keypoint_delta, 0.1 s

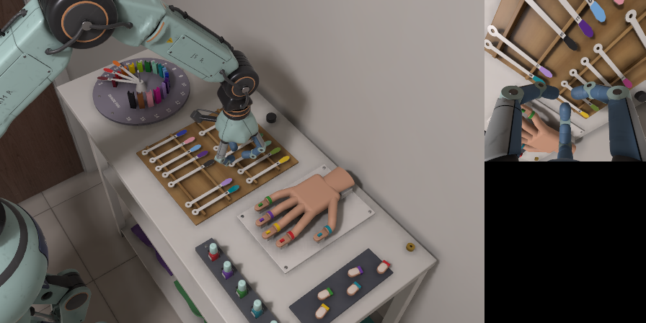R -8 956 808, 0 100 1, 65 -1 76, 21, tips 0 -19 133, 16 9 132, -16 9 132. Base. Camera 1829, 0 77 64, 100 0 0

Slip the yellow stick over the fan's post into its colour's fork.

R525521471496500498505500502t500500500i500500500m500500500 B500500500
